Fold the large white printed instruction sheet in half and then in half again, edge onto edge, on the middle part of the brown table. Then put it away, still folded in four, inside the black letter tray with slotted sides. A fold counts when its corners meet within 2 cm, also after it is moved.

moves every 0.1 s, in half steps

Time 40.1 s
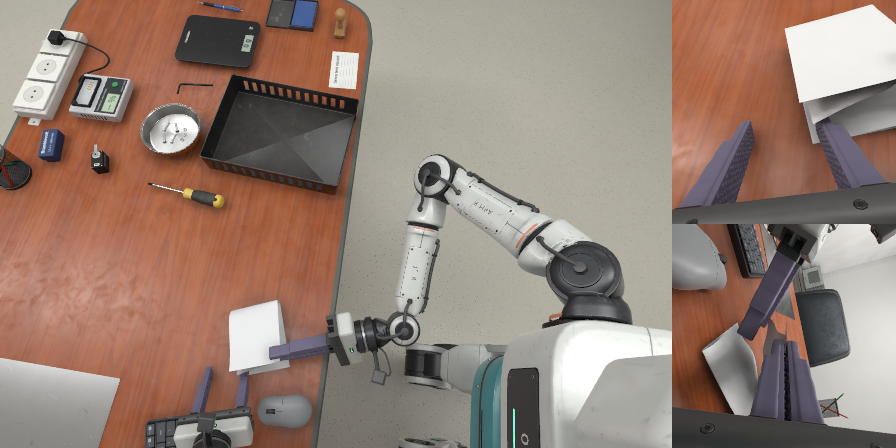C569 R471718266403515482479409536002e555683347 L447734260491570571599499513065e506674160

hold
R503512497511496501500
R506528495523494502500
R509542495532494504500
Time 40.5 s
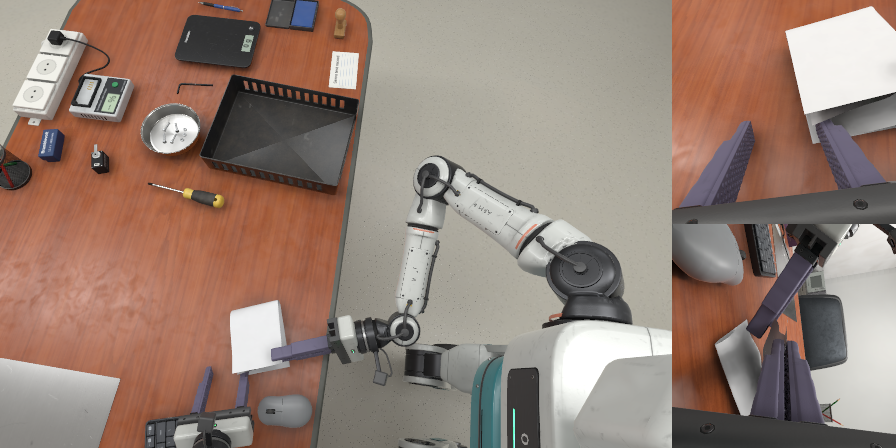C569 R472722265403516481480405525002e555684346 L447734260491570571599499513065e506674160

R510548494537492503500
R509542495531494503500
R505532496521498503500
R502528496514498501500
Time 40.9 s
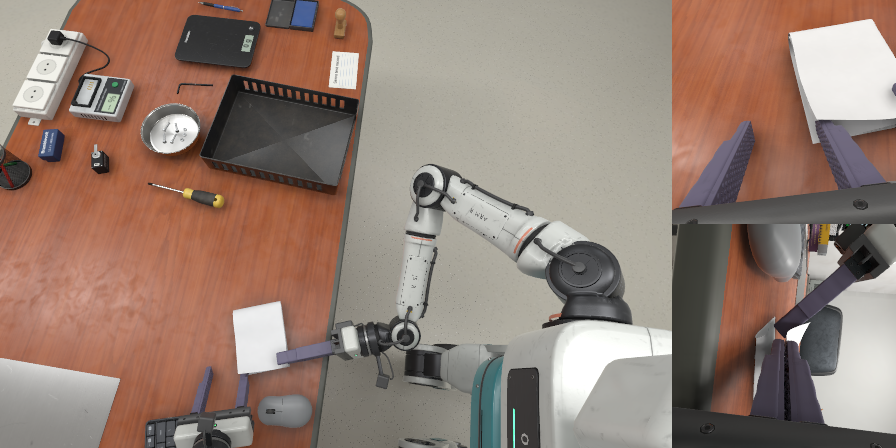C569 R474730264403517481482402504002e554686344 L447734260491570571599499513065e506674160

R500526497513498500500
R500520500511500501500
R500516500508500501500 L502506499
R500510500 L503498497
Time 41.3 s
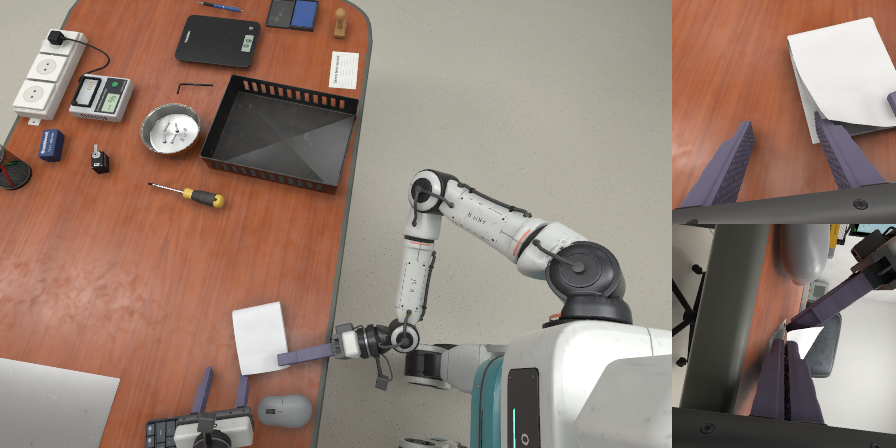C569 R474733264403516482484401497002e553688342 L447734260491570571599499513065e506674160

L502488490
R500510500500500497500 L506472464
L513458440498500501496
L522440458497498500500
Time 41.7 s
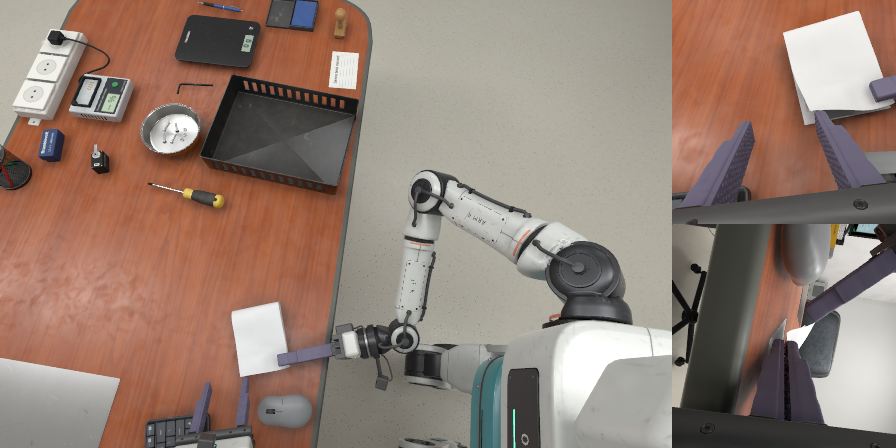C569 R474733264403516482484401497002e553688342 L449727251490571570599501513065e506670151

L533430496493496498500
L546434527490494498500
L551446543487494497500
L541470562483496496500
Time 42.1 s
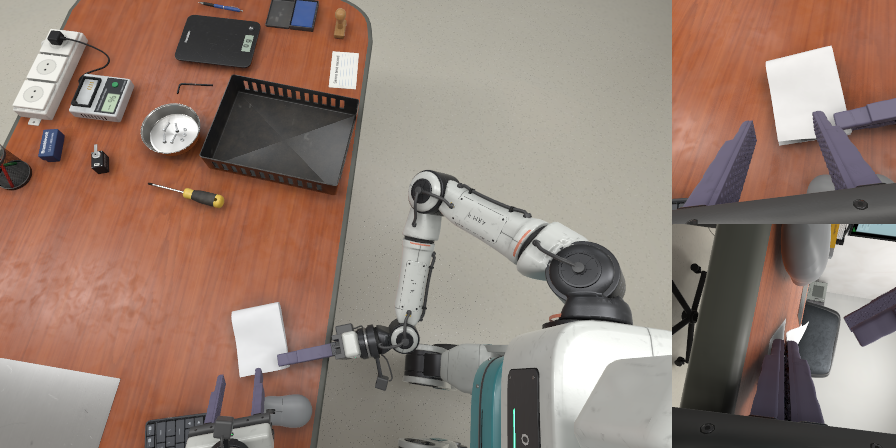C569 R474733264403516482484401497002e553688341 L458714256488576565599501517061e505659148

L526494578481498495500
L514510585478498495500
L508516585479498497500
L503516573482500497500
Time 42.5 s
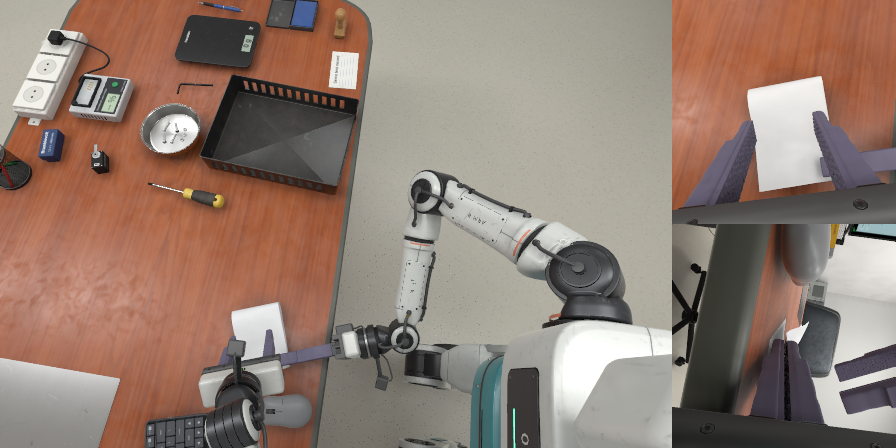C569 R474733264403516482484401497002e553688341 L463715276491586550598500518061e501653171

L501514551487500497500
L499508527494500499500
L499502508
hold
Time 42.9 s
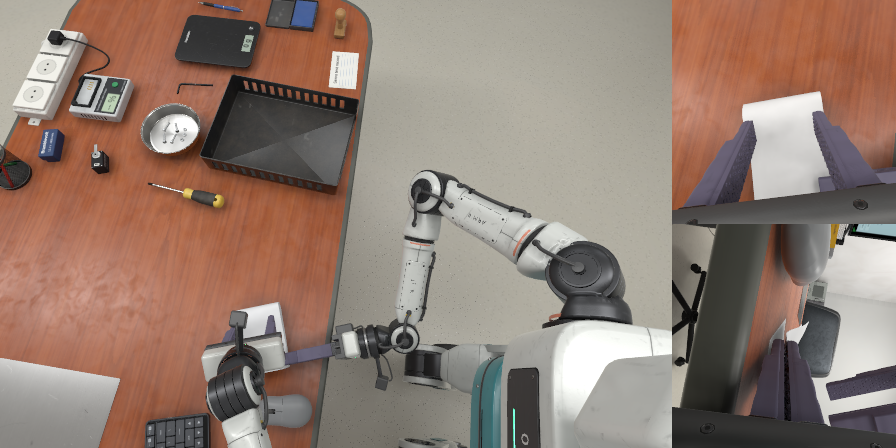C569 R474733264403516482484401497002e553688341 L463717281491588546598500518061e502653183

hold
hold
hold
L497516521
L492532540
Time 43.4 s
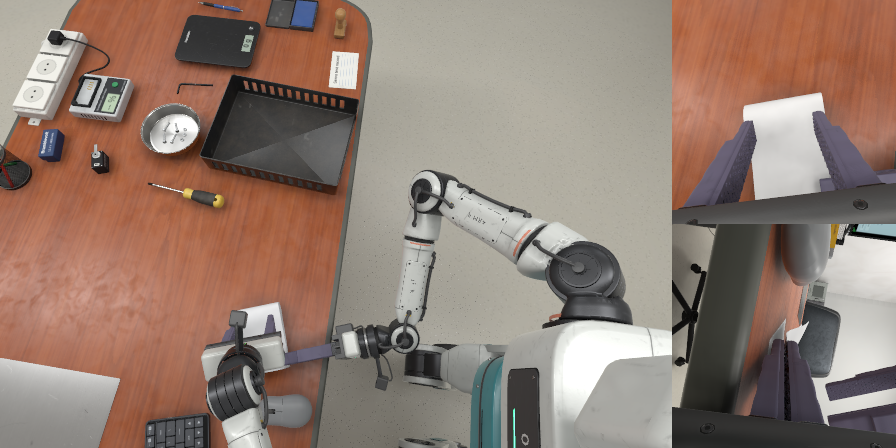C569 R474733264403516482484401497002e553688342 L462718283491588546598500518061e502653185

L492542543
L493542535
L494540524
L494534515
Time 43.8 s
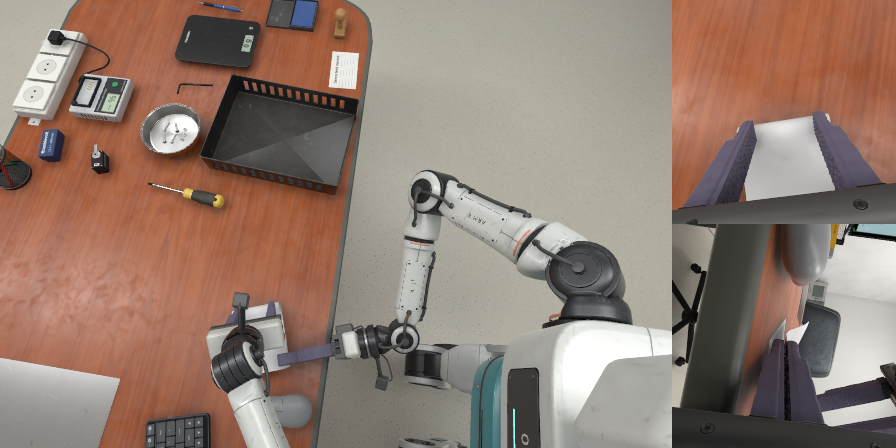C569 R474733264403516482484401497002e553688341 L461727290492588546598500518061e506659196

L496528508
L498522507
L498522507
L498522510
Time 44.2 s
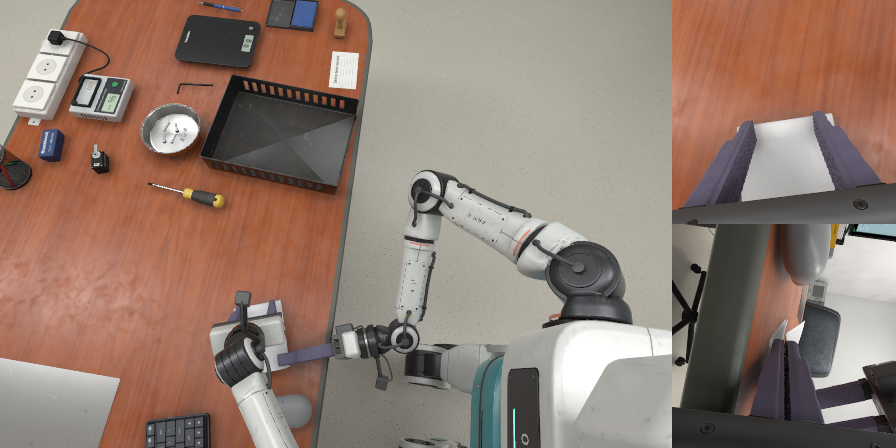C569 R474733264403516482484401497002e553688341 L460732292491588546598500518061e508662199

L499522508
L498520504
L500514503
hold
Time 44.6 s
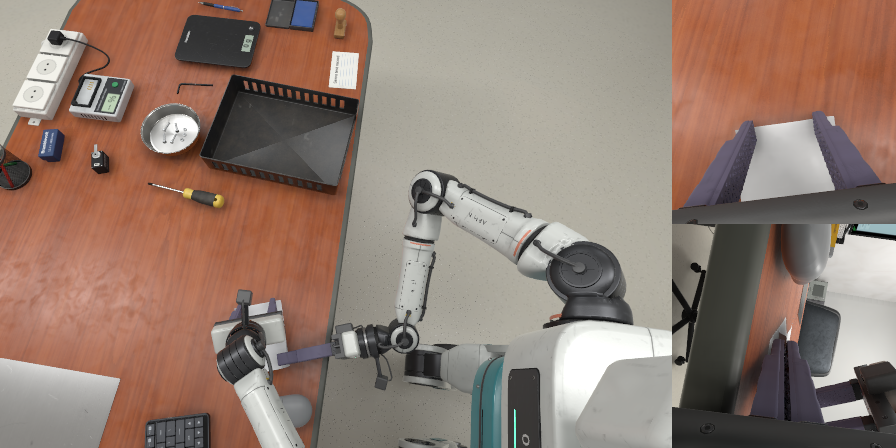C569 R474733264403516482484401497002e553688342 L460734293491588547598500518061e509663202

hold
R503504497500500497511
R503498497
R502494496
R502492496
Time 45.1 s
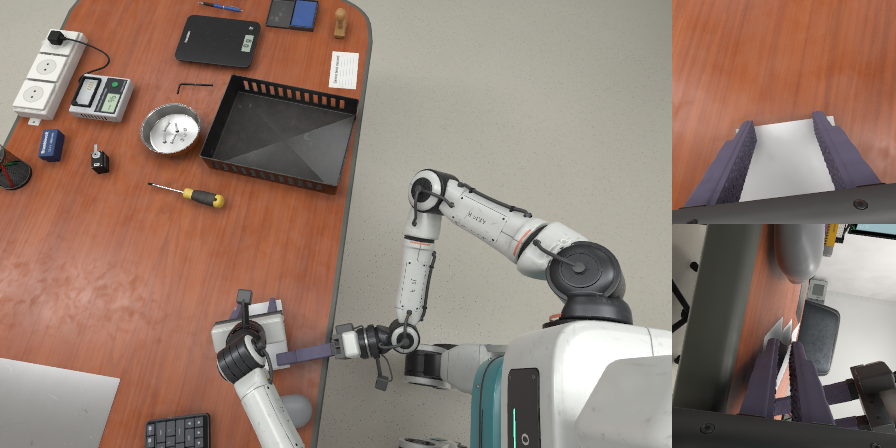C569 R474732264403516482484401497012e553688342 L460734293491588547598500518060e509663202

R504500499
R507498502
R520494509499496498500
R534490516499494498500e519480529
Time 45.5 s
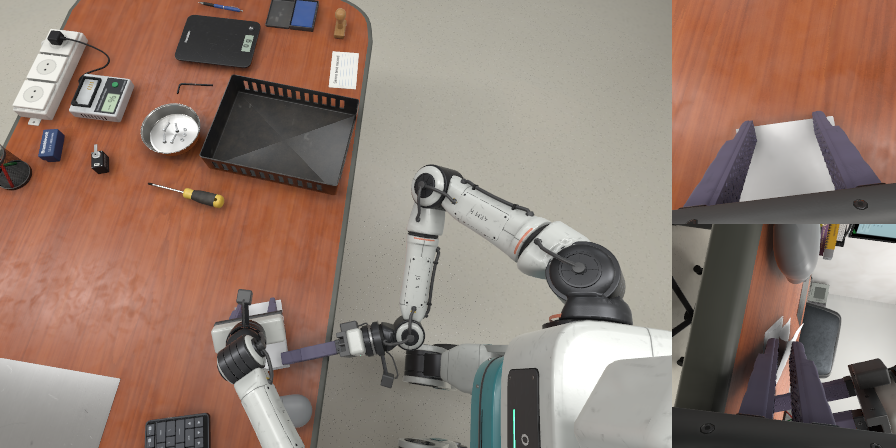C569 R478731265404517480483402497013e555687344 L460734293491588547598500518060e509663202

R541490518500494500500
R538488518497494500500
R524490514483496496500
R506490508465498493500
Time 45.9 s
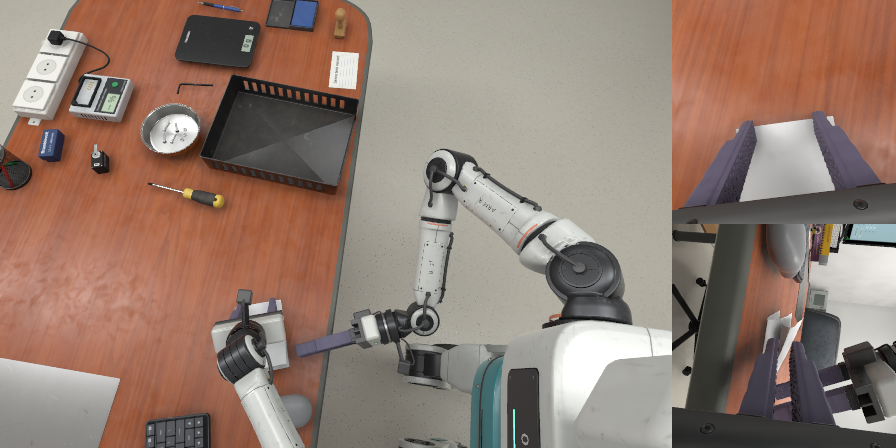C569 R484728268405518475481402505013e560683350 L460734293491588547598500518060e509663201

R499488511447500489500
R501484520433502488500 L499510498
R504484530427502488500 L500498497500500500500
R504486536426504489500e538484523 L499486496503500500500
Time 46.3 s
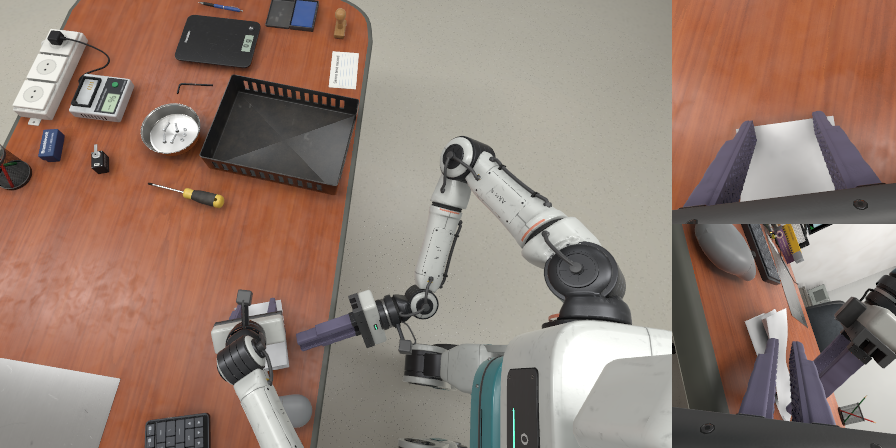C569 R485725272406513470474415546013e568680355 L460734293491588547598500518061e509663201

R505486540426506489500e533486517 L498468494506500501500
R507488543426510489500e530492514 L497456490507500502500
R516490547427512491500 L496458480508500501500
R523492546427514491500 L494466468508500501460
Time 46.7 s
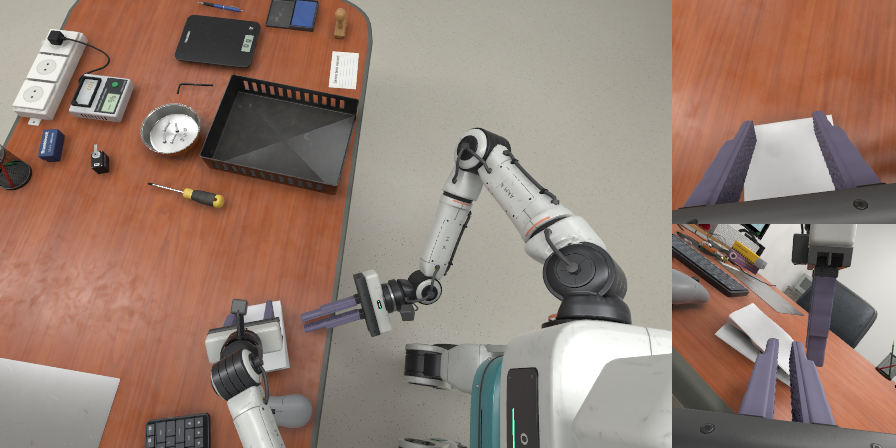C569 R488722283404503473474461588013e576678359 L459725290490585552598500519061e505660192

R535494541427516488500 L492474460510500502460
R542496538427518488500 L494480455510500502460
R547500531429518486500 L494484453508500501461
R550504526429516486500 L493486454508500501500
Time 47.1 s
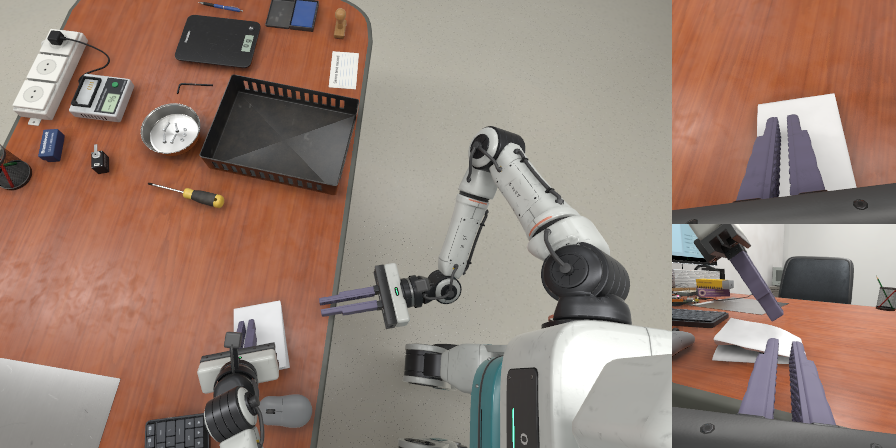C569 R496722290401501483483509598013e583679360 L458721281489581557598501519009e502659177

R549506522429516486500e517502502 L494486455510500499500
R547512513429516484540 L494488455508502501500
R541520502428514482540 L495490463507502502500
R534526497428510482540 L497492474506500501500
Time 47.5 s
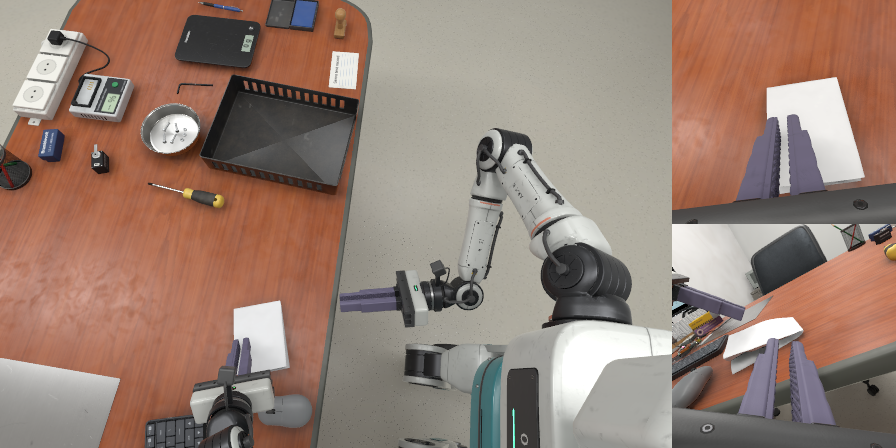C569 R507725293401508493500566575013e587680360 L457718271488577563598501518009e502660164

R524530498429508484540 L498496486
R514534498429506484540
R507536499428504485530
R503534500430502485500e499490506
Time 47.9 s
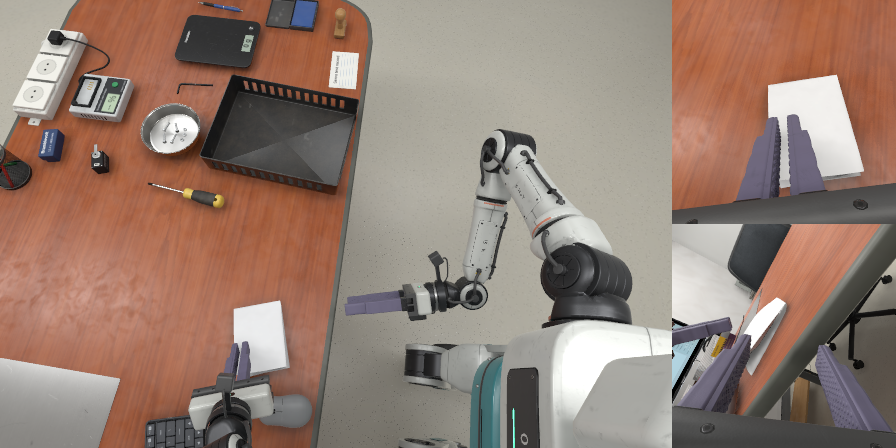C569 R510732293402515491512595529070e589680360 L457718270488577563598500519009e502661162

R500526500440500487500
R498516501455500493500
R500508500476500496500
hold
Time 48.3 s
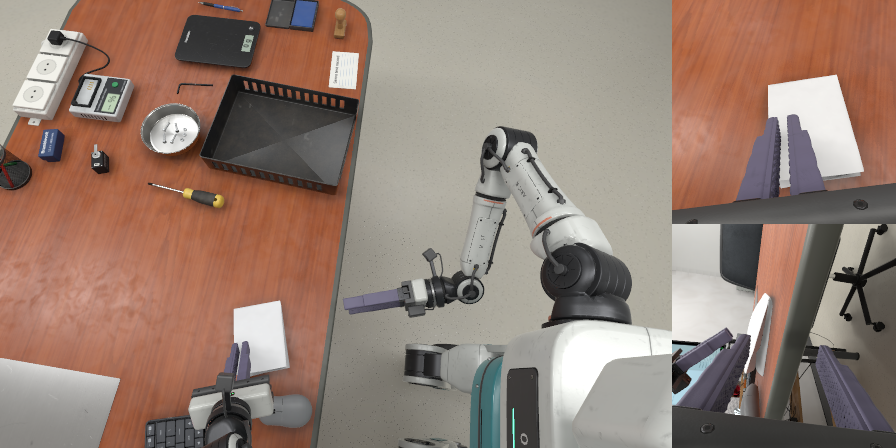C569 R510736293402517486517599502070e589679361 L456718270488577563598500519009e502661162

hold
hold
L500524500
L500548500
L500556497
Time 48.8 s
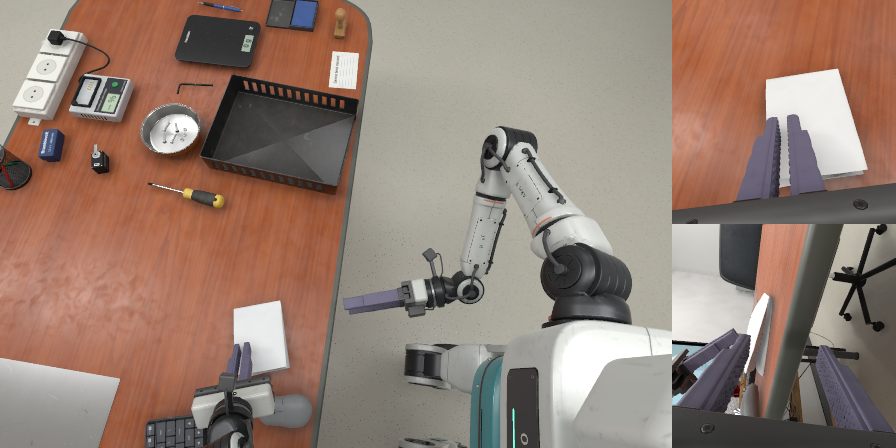C569 R510735293402517486517599503070e589679361 L456723270488577563598500518009e502663163

L501552494
L502544496
L500536497
L499526498
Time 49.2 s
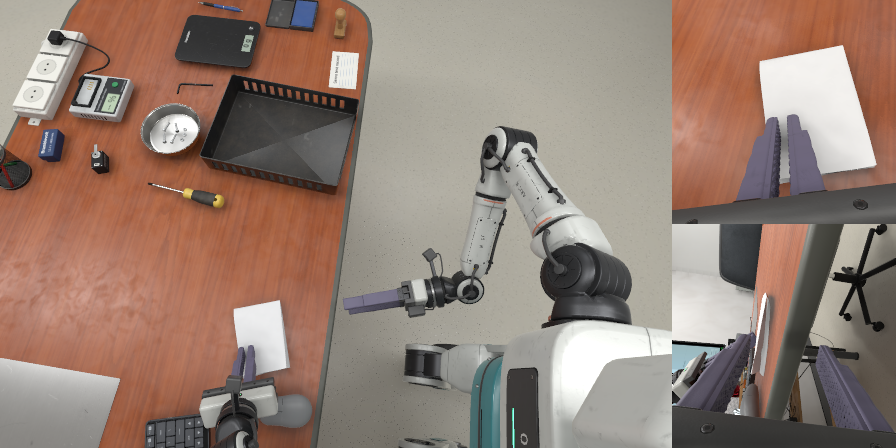C569 R510735293402517486517599503070e589679361 L457733269488577563598500518009e504669163

L503516500
L521508506500500500497
L541508512e498492494
L564508520499502498500e498488494
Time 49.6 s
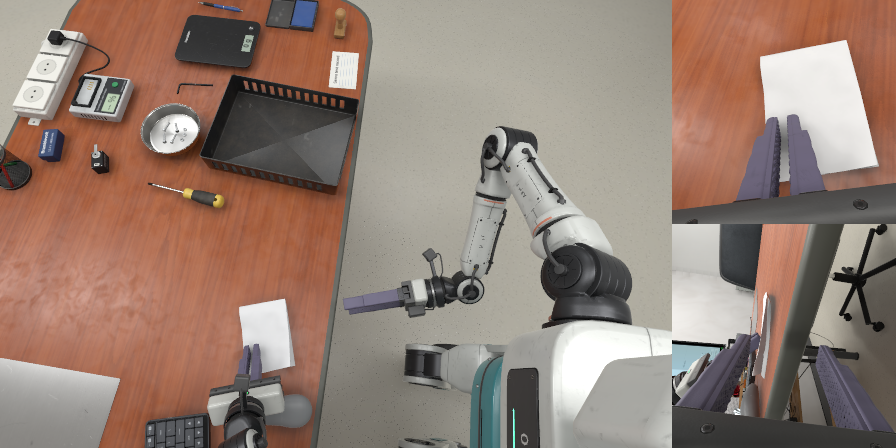C569 R510735293402517486517599503070e589679361 L460734270488576564598500519009e504668162

L579508526499504498500e497490497
L584508526499504498500
L587508526499504498507
L587508526
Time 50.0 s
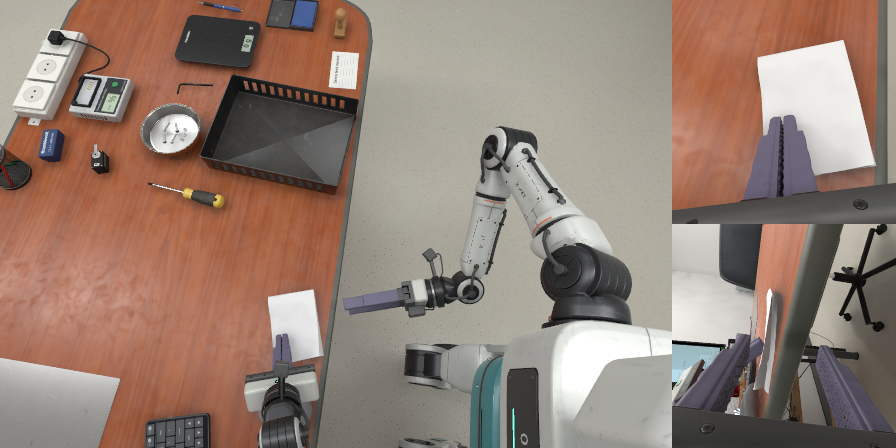C569 R510735293402517486517599503070e589679361 L475734275489576564599501517002e503666162

L584508526499504498500
L572508524
L555508516
L532508507
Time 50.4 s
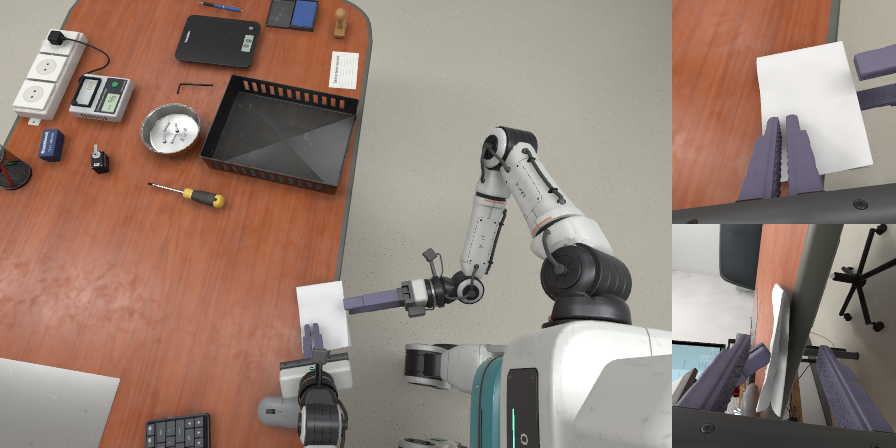C569 R510735293402517486517599503070e589679361 L492734281490576564599501515007e503667164

hold
hold
hold
R492500499499500498460
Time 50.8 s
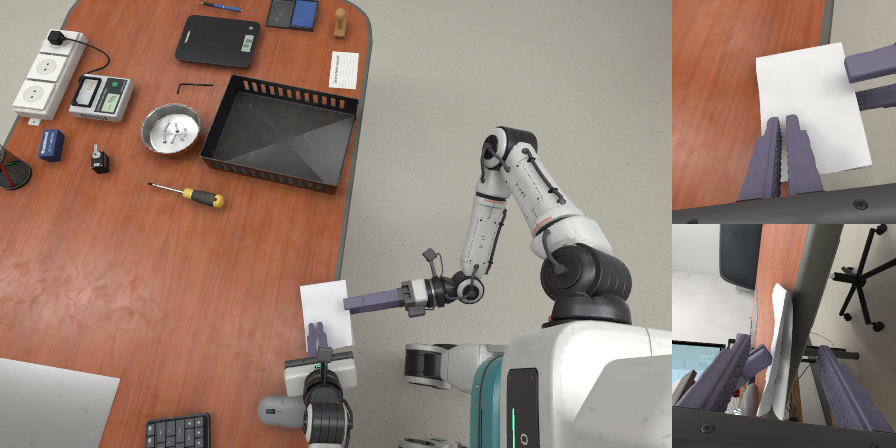C569 R510736293403517486517598503070e589679361 L493734282490576564599501515007e503668165

R482500497499500498460
R482500497500500500460
R489502499
R494500499500500500460
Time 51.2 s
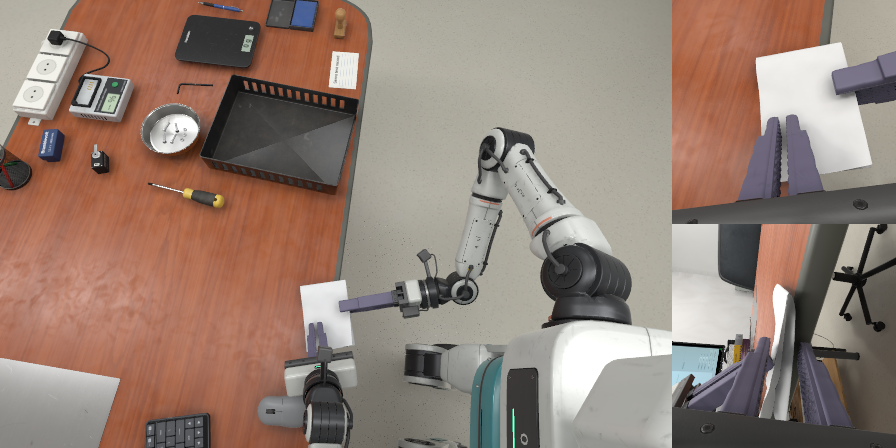C569 R507736292403517486517598502029e588680360 L493734282490576564599501515007e503668165

R497500500500500500470 L503504497
L502488493
L497468484
L489448465
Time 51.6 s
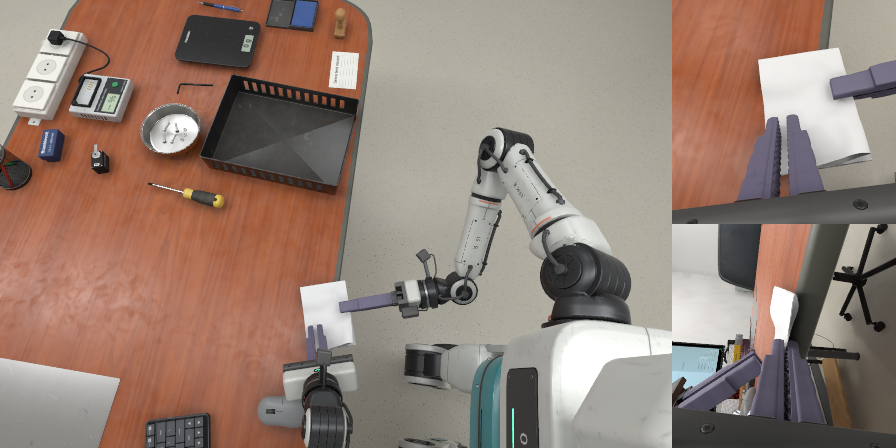C569 R507736292403517486517598502002e588680360 L493729279490576564599500515008e503666163

R500498500 L484442446
R497488500 L479442437e504456439
R494474502 L479444437
R486458512 L479444437
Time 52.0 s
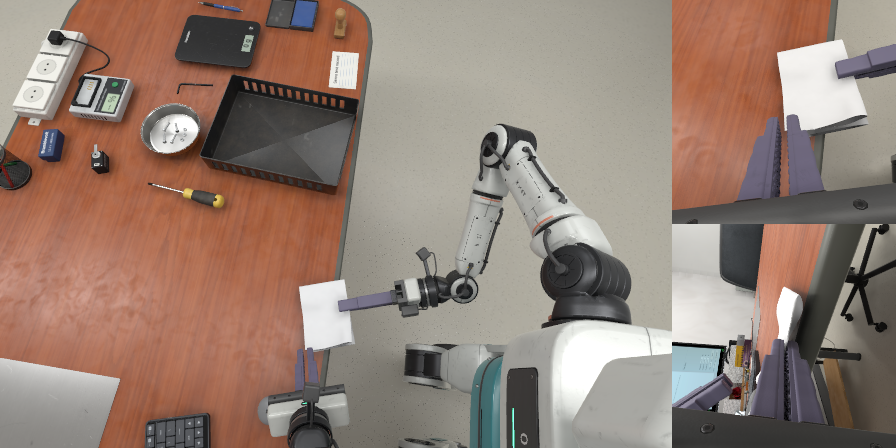C569 R506732293403518486518598502002e588678361 L489716265490576564599500515008e504657150

R475446523500502497500 L480446439
R465434537501504494500 L483456449
R457426549501506494500 L488468463
R454426557501508494500 L495484481
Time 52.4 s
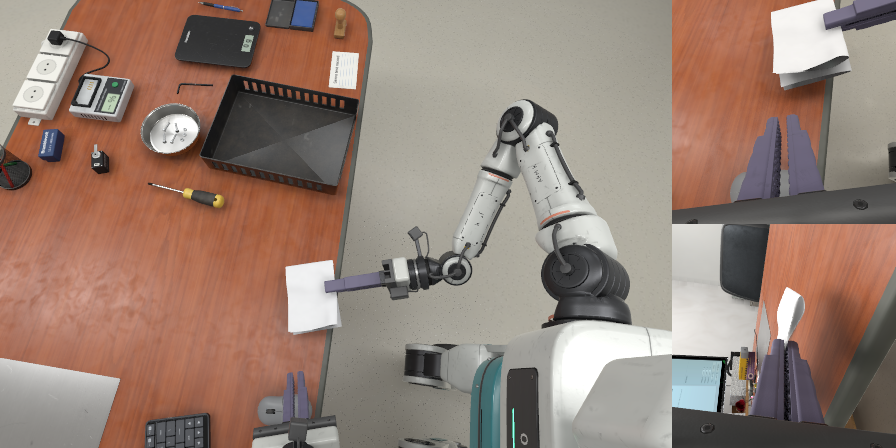C569 R497716302403522490522598502002e593666365 L485708255490576564599500515008e507652139

R452432561501508494500 L498496494
R448444569501508494500
R445458577501508494500
R443472584502508496500
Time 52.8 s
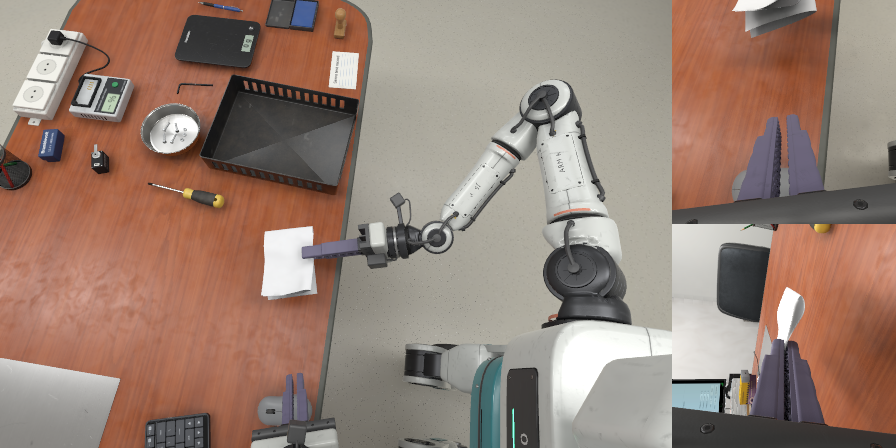C569 R485705317404526495526597501002e599654367 L485707255491576564599500514008e508652138

R441482588500510497500
R442488590499510496500
R444488589501510494500
R444486589501508494500
